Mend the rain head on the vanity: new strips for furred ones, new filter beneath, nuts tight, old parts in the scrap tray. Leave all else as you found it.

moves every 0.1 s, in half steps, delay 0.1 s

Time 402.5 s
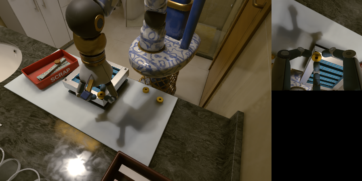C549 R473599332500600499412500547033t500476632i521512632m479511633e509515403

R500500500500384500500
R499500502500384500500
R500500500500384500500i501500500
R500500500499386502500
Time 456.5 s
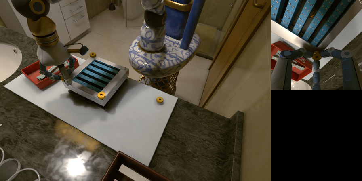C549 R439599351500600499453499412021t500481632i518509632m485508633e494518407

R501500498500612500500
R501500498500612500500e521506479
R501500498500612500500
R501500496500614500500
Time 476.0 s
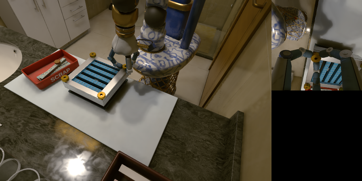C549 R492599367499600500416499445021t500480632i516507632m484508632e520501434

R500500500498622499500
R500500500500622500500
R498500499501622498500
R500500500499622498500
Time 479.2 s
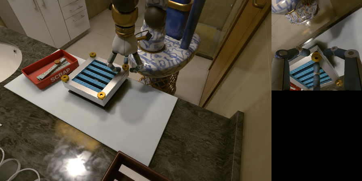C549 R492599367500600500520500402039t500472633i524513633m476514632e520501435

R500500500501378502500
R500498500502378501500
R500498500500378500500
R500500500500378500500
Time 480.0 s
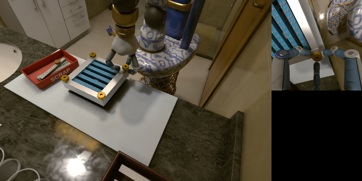C549 R492599367499600500596500529039t500472633i524513633m476514632e519501435

R500498500500472500500
hold
hold
Rt500504500i497499500m502499500
Rt500507500i495498500m504498500
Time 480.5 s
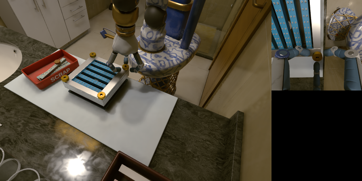C549 R492599367500600500587500550039t500472633i524513633m476514632e519501435

Ri496497500
Ri496497500m504498500
Rt500502500i496497500m504498500
Rt500502500i495498500m504498500
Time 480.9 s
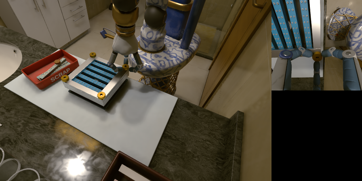C549 R492599367500600500587501549028t500479633i519511633m480512632e519501435

Rt500503500i500500499m504498500
Rt500504500m504498500
Rt500499500m502499500
Rt500500498i495497498m502498498
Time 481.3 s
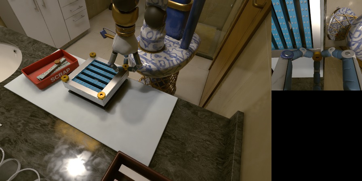C549 R492599367500600500587501549023t500481633i519511633m485510633e519501435

R500500500500508500500t500501498i494497498
R500500500500546500500
R500500500500588500500
R500500500501610498500t500502499m503498498
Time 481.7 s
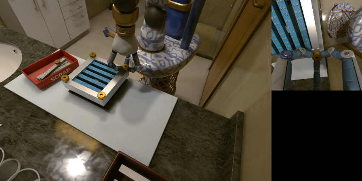C549 R492599367499600500598501518022t500481632i517510633m485509632e519501435

R500500500501614498500i495498498
R500500500500614500500t500503499m504498498
R500500500500614500500i495498498
R500500500498614499500
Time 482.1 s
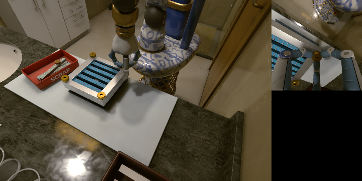C549 R492599367500600500585501448021t500481632i517509632m485509632e519501435

R500500500498614499500
R500498500500614500500
R500500500500616500500
R500500500500614500500
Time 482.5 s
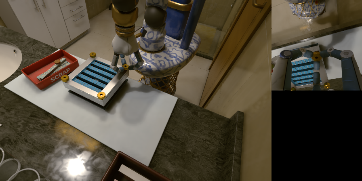C549 R492599367500600501518501402021t500481632i517509633m485509632e519501435

R500498500498614499500
R501500498498614499500
R501500498498614499500
R501500498500614500500
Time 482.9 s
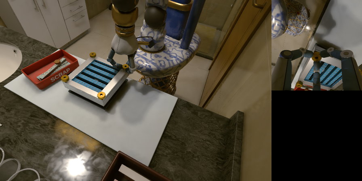C549 R492599367500600500431500427021t500481632i516509633m484509632e520501435

R500498500500614500500
R500500500498614499500
R501500498498614499500
R501498498498614499500
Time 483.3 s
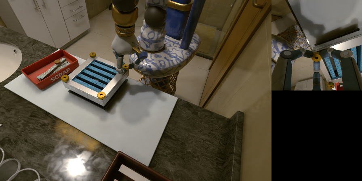C549 R492599367500600500400500502021t500481632i516509633m484509632e520501435

R501500498500614500500
R500500500500616500500
R498498499500614500500
R498498499498614499500
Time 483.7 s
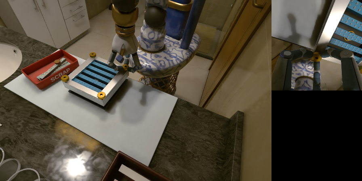C549 R492599367500600500428500569021t500481632i516509633m484509632e520501434

R498500499498614499500
R498500499500614500500
R498500499500608500500
R500498500500568500500
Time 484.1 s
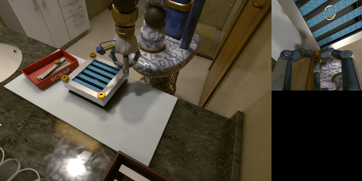C549 R492599367500600500511500599021t500481632i516509633m484509632e520501434

R500498500500526500500
Rt500502499i497498499m504497497
Rt500501499i498498499
Ri498499499m503498498
R498500499500496500500i499500500m501499500
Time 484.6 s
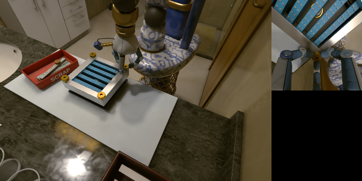C549 R492599367500600500523500597022t500481632i517509633m484509632e520501434

R498500499500484500500t500499500i500501500m500501500
R498500499500444500500i501501500m499501500
R500500500500404500500t500498500i502501499m499501499
R500500500500382500500t500497500i503501499m498501499
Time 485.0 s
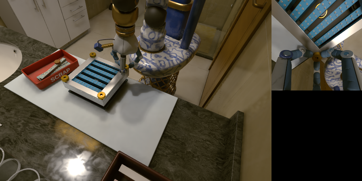C549 R492599367500600500505500600024t500480632i517511634m482510633e520501434

R500500500500378500500t500494500i505502500m496503500
R500500500502378501500t500494500i506503500m494503500
R500500500502380501500i504502500
R500498500500380500500t500498500
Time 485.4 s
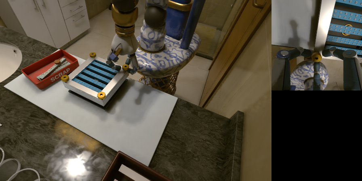C549 R492599367500600500419500559036t500474633i523513633m478513632e520501434

R499498502500378500500
R500500500500378500500
R500500500502378501500
R500500500502378501500
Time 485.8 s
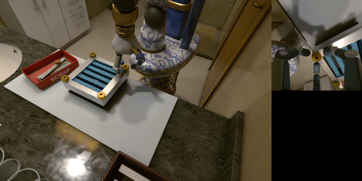C549 R492599367500600500403500474039t500473633i524514633m476514632e520501435

R500500500500380500500
R498500499500380500500
R500500500500378500500
R500500500502378501500
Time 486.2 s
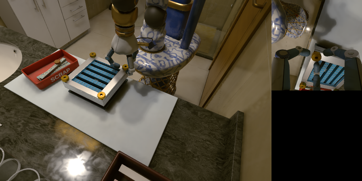C549 R491599367500600500459500409039t500473633i524514633m476514632e519501435

R500500500502380501500
R500500500500380500500
R500498500500378500500
R500498500499378502500
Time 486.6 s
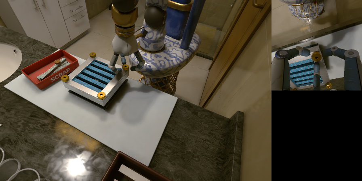C549 R492599367500600500545500411039t500473633i524514633m476514632e519501435

R501500498499378502500
R500500500502380501500
R500500500502380501500
R500500500500378500500
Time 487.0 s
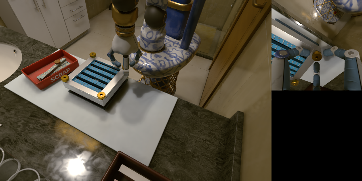C549 R492599367500600501598500479039t500473633i524514633m476514632e519501435

R500500500500386500500
R500500500500428500500
hold
hold
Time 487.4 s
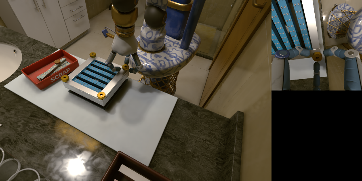C549 R492599367500600500591500542039t500473633i524514633m476514632e518501435

hold
Rt500506500i495497500m504498500
hold
Rt500505500m504498500
Rt500503500i495497500m504498500
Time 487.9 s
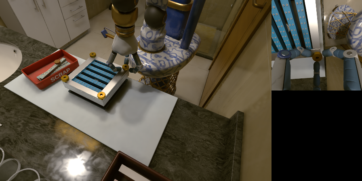C549 R492599367500600500590500543032t500477633i521512633m478512632e519501435

Rt500502500i495497500m504498500
Rt500503500i499500500m504498500
Rt500503500m504498500
Rt500504500m504498500
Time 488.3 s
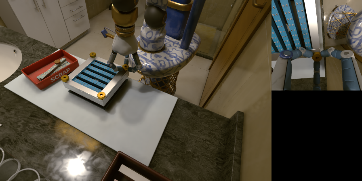C549 R492599367500600500590500543024t500481633i518510634m483510632e519501435

Rt500500499i498499499m501499500
Rt500501498i494496497m503498498
Rt500502498i493496496m504497497
hold
R498498499500526500500i495497497
R498498499500572500500t500501499i496498498m502499498
R500498500500604500500
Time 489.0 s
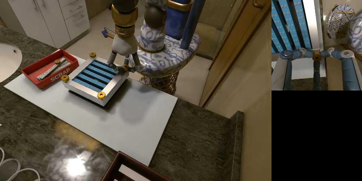C549 R492599367500600500596500530022t500481632i517510633m485509632e519501435

R500498500498616499500t500502499m503498498
R500500500498618499500
R500498500500618500500i495498497
R500498500501618498500m503497498
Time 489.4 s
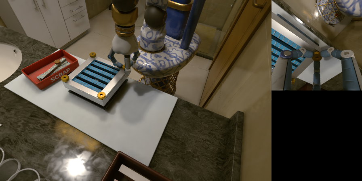C549 R492599367500600499591500458022t500481632i517509633m485509632e519501435

R500500500499618498500
R500498500498618499500
R500498500500618500500
R500498500501620498500
